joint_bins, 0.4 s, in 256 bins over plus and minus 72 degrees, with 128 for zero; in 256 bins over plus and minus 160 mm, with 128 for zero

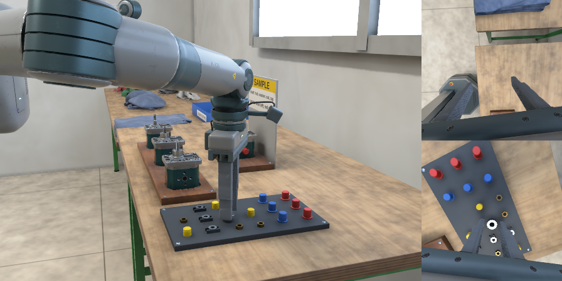R joints 95 64 -106 109 89 -78 -103, 545 -403 37, -1 0 -100, -53 -85 0, 36. L joints 106 81 -89 116 -80 104 -48, 450 492 214, 0 1 -100, 99 10 0, 95. Torso joints 723. Base. Camera 310 -1114 368, 26 93 -25, 96 -27 -1

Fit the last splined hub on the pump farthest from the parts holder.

127 128 127 128 127 129 128 71 128 128 128 128 128 128 128 189 128 128 128 128
